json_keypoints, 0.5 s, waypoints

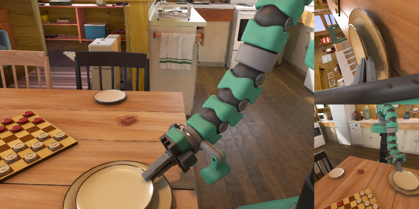R 778 167 40, 84 27 -47, -43 -18 -88, 3. Camera 855 618 459, -19 -88 -45, -98 20 1
{"arm": {"points": [677.3, 134.5, 96.8, 783.3, 168.9, 50.7, 773.1, 164.6, 30.0]}}

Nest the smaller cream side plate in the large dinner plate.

{"arm": {"points": [677.9, 133.6, 94.1, 788.6, 170.1, 57.6, 768.7, 161.8, 17.5]}}
